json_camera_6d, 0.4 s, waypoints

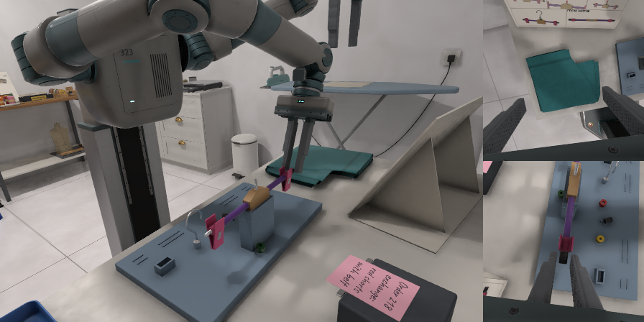R 120 14 693, -19 98 2, -80 -17 57, 23. L 288 -334 824, 5 93 36, -65 31 -70, 128. Camera 396, -5 -93 -36
{"right": {"position": [0.120, 0.014, 0.693], "rotation": [-0.561, -0.098, -0.822, -0.804, -0.169, 0.569], "gripper": 0.023}, "left": {"position": [0.288, -0.334, 0.824], "rotation": [0.760, 0.197, -0.620, -0.648, 0.307, -0.697], "gripper": 0.128}}

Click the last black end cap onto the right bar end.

{"right": {"position": [0.084, -0.032, 0.694], "rotation": [-0.227, 0.029, -0.973, -0.973, -0.032, 0.226], "gripper": 0.023}, "left": {"position": [0.288, -0.334, 0.824], "rotation": [0.759, 0.197, -0.620, -0.648, 0.308, -0.696], "gripper": 0.128}}
